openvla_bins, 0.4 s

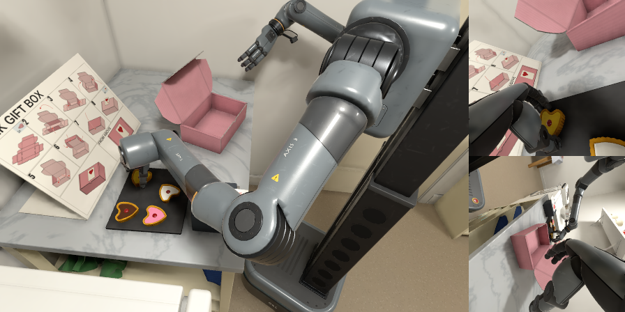R 57 -376 1014, -70 37 61, -23 69 -69, 83, tips 16 -3 124, 28 97 125, 6 97 125, -17 97 121. L -287 57 786, -18 73 66, 44 66 -61, 54, tips 17 -8 124, 26 -76 125, 6 -81 125, -13 -40 67. Base. Camera 646, 6 -70 -71

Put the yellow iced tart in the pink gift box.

128 128 128 128 128 128 221 128 128 128 128 128 128 128 128 128 128 128 128 128 128 128 128 128 128 134 128 128 128 128 133 128 128 128 128 128 128 128 128 128 128
